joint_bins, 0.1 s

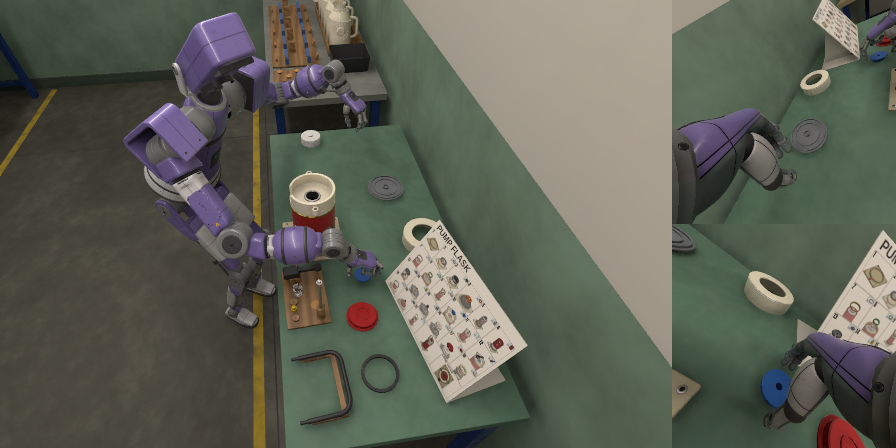R joints 64 16 -35 67 36 -56 -7, 626 -99 33, 0 0 -100, 87 49 0, 75, tips 15 2 124, 24 91 125, 6 92 125, -10 41 66. L joints 13 51 38 118 66 -85 -7, 400 430 231, 0 0 -100, -98 18 0, 25, tips 15 -27 124, 24 -67 126, 6 -66 125, -10 -40 66. Torso joints 423. Base. Camera 811 -833 1122, -24 62 -75, 93 36 0

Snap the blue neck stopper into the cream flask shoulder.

128 127 128 126 128 129 127 198 128 128 128 128 128 128 128 128 128 128 128 128 128 128 128 128 128 128 128 65 128 128 128 128 128 128 128 128 128 128 128 128 128 128 128 128
